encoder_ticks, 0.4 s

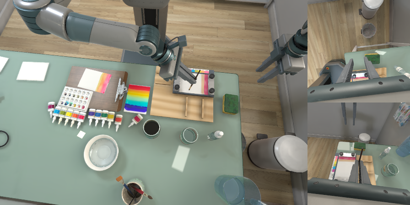R joints 102 6 -96 96 -83 40 6, 555 262 186, 7 69 -72, 100 -10 0, 5. L joints 132 77 -122 103 -79 97 -64, 496 543 178, 0 0 -100, 100 4 0, 40. Torso joints 555. Base. Camera 863 145 770, -31 -5 -95, -12 99 -1
3204,2119,951,3138,1098,2501,2119,5,3553,2920,659,3220,1148,3150,1325,40,555,0,0,2048

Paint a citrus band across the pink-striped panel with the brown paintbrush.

3252,2305,902,3305,1027,2505,2261,0,3553,2921,659,3220,1147,3150,1324,40,555,0,0,2048
